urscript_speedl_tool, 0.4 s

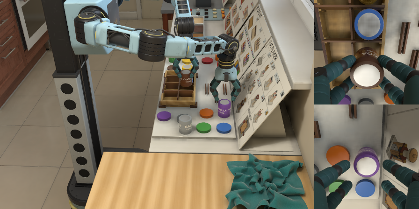R 226 807 1305, 0 100 1, 99 0 -10, 47, tips 18 -32 131, 19 32 131, -19 32 131, -19 -32 131. L 83 796 1488, 0 100 0, 99 0 -10, 31, tips 19 23 130, 19 -24 131, -19 -24 131, -19 25 131. Base. Camera 1673, -3 54 84, 100 5 0

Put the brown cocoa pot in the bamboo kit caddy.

speedl(in_tool([0.000, 0.000, 0.000, 0.00, 0.00, 0.00]), a=5) # right
rq_move(146) # right
set_thumb([0.000, 0.000, 0.000]) # right
set_index([0.000, 0.000, 0.000]) # right
set_middle([0.000, 0.000, 0.000]) # right
set_ring([0.000, 0.000, 0.000]) # right
speedl(in_tool([-0.002, 0.004, 0.067, -0.03, 0.01, 0.02]), a=5) # left
rq_move(217) # left
set_thumb([0.000, 0.000, 0.000]) # left
set_index([0.000, 0.000, 0.000]) # left
set_middle([0.000, 0.000, 0.000]) # left
set_ring([0.000, 0.000, 0.000]) # left
set_base([0.000, 0.000, 0.000])
